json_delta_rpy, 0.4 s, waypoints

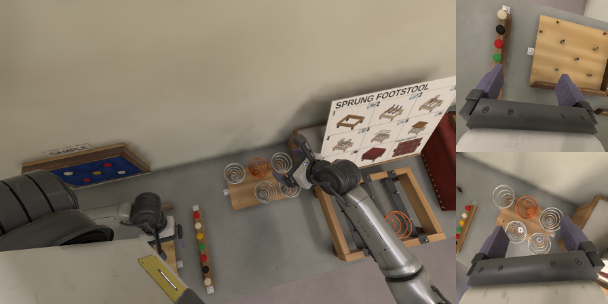R 470 18 239, 1 61 -79, 100 -2 0, 94. L 36 155 139, -33 -47 -82, -82 57 0, 94. Base. Camera 201 36 872, 26 23 -94, 66 -75 0

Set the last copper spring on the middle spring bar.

{"right": {"position": {"x": -23.5, "y": 72.4, "z": -50.0}, "rotation": {"roll": 0.3, "pitch": 0.3, "yaw": 9.8}}, "left": {"position": {"x": 0.1, "y": -0.5, "z": -0.8}, "rotation": {"roll": -0.1, "pitch": -0.1, "yaw": 0.0}}, "base": {"forward": 0.3, "left": -0.3, "turn_left": 0.0}}
